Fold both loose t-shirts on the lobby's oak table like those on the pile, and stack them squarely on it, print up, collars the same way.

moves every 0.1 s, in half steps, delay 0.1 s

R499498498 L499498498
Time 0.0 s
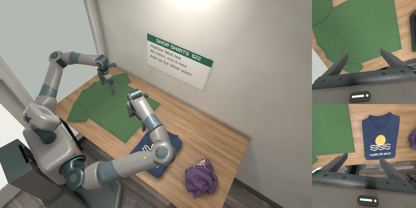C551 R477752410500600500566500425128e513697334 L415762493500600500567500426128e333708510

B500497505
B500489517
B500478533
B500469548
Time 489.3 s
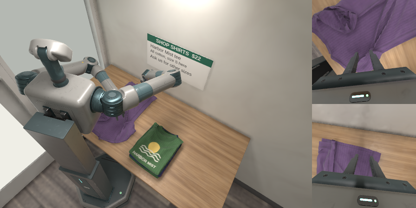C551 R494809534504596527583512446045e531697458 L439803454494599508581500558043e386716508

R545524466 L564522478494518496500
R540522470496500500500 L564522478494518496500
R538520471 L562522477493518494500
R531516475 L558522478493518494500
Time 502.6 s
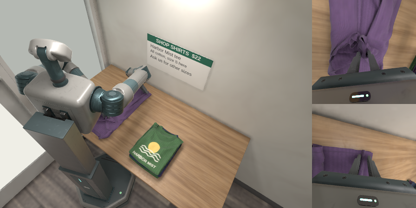C551 R488824543551585492566455440026e482714487 L407818467518598489594479473028e332720521

R484470502503500501500 L496468501
R481464501503498503504 L495458504501498502500
R480460499 L493452505
R478460500502498506503 L494450507501496504503
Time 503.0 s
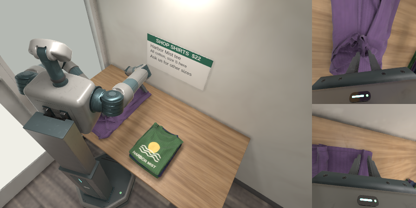C551 R486820543551586493566456439029e483711487 L407814467518598489594479473032e331718522

R478460498503502507500 L493454511500494504500
R475462497504506509500 L496458517500488504500
R473460495507512512500 L499460526500482504500
R469460492506516517504 L504460533500474504503
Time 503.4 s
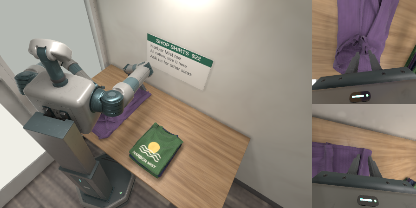C551 R482814544548588494567459438032e487706488 L406807469517598490595481476035e331712524

R469460490508522521500 L507460540500468504500e493466509
R468458489510526522500 L509460548498462507500
R465460487511530524500 L512462553498458507500
R467462487513534523505 L514462555498454505504
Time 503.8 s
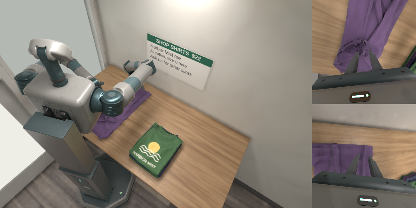C551 R477808543539592494564468430036e492701487 L407800476516598492598484492038e329708525

R468464489513534523500 L513466553498454505500
R468466489513534523500 L513468553498456505500
R472470489513530518500 L511472547498460505500
R477474490513528517504 L511476541497466503503
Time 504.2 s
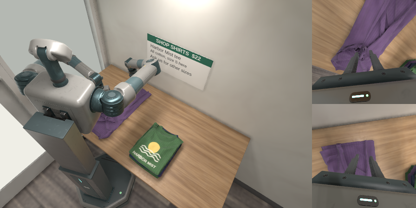C551 R472802541525597494553481417041e500698484 L409795485514599494598487517042e328704526

R482480492509522514500 L509482531499474503500
R486486492508516510500 L506488521499480503500
L502492512
hold
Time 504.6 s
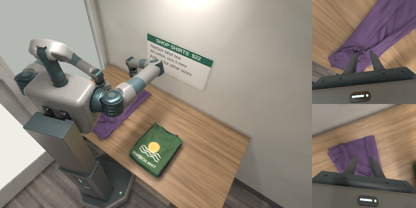C551 R469799540518598497543490410045e505696481 L410792490513599495594489532045e327702526

hold
hold
B500501499
B502505491
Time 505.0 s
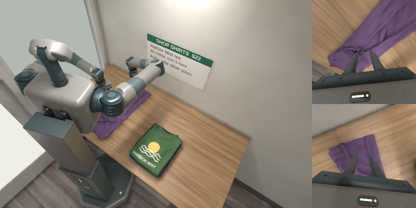C551 R468799540516599498541492409045e506696481 L411791491512599495593490535045e327702526

B505514475
B508523457
B511531444
B513535437
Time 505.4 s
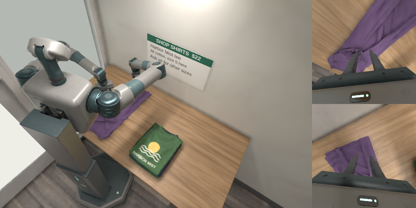C551 R476799536516599497533492406045e507696475 L414791493512599494596490527045e332702533

B514537434
B514535437
B512530445
B508522458
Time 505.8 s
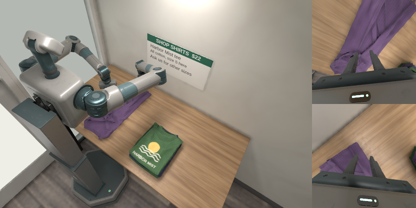C551 R487799528515599494516492402045e509696461 L419791496511599492599490510045e348702551

L502498495 B504513474
hold
hold
hold
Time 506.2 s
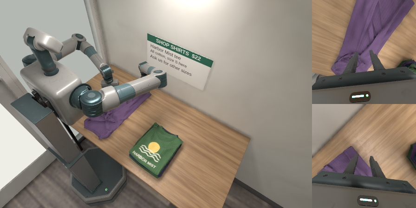C551 R493799523515599493508492401045e509696454 L423791497510599491599490502045e356702558

hold
hold
R498498501
hold
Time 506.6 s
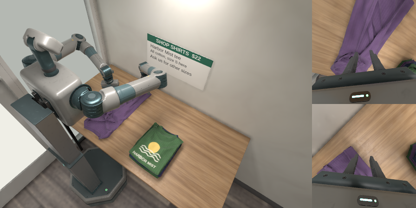C551 R494799523515599493508492401045e509696454 L423791497510599491599490502045e356702558

hold
hold
hold
hold
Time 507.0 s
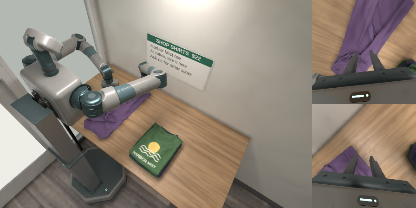C551 R493799523515599493508492401045e509696454 L423791497510599491599490502045e356702558

hold
L499500503500498500500
R498500501501502502500 L501502508500496500500
R497502503501506502500 L504504518500492500500
R498504505501508504500 L509508529500490500500
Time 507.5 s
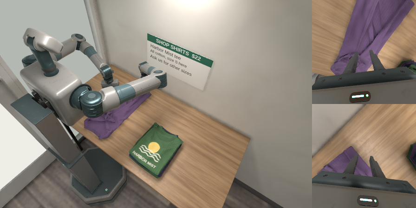C551 R493799523514599493508492401045e509696454 L423792498510599491599490503045e356702558

R497506508501510504500 L513512540498486501500
R498510511502514506500 L517514551498482501500
R497512514502516506500 L519518561499478503500
R497514516503518507500 L522520569501476502500
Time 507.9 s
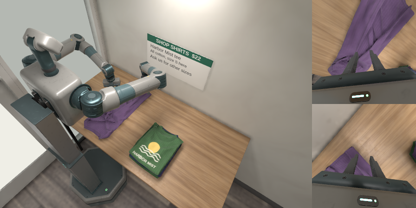C551 R493800525511599493502493400045e508697455 L425794504510599491599491511045e353702559

R496514517505520507500 L524522576498472501500
R496514518505522509500 L527524582498470501500
R495516521505524509500 L529526589498468501500
R498518522505524509500 L529526594498466501500e497508499
